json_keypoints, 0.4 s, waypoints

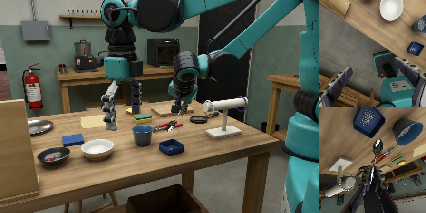R 472 -144 1017, 24 -65 -72, 93 -6 36, 6. L 525 178 1078, 0 0 -100, 0 -100 0, 116. Camera 236 688 1295, 34 -89 -29, -93 -36 0
{"right": {"points": [444.2, -65.8, 1103.1, 460.2, -143.5, 1012.0, 484.8, -145.2, 1021.6]}, "left": {"points": [525.5, 178.0, 1198.3, 525.2, 109.9, 1078.4, 525.3, 245.9, 1078.2]}}

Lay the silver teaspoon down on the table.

{"right": {"points": [473.8, -157.7, 1105.3, 478.8, -189.3, 988.9, 501.4, -200.4, 995.8]}, "left": {"points": [525.3, 177.6, 1198.5, 525.1, 109.6, 1078.4, 525.2, 245.6, 1078.5]}}
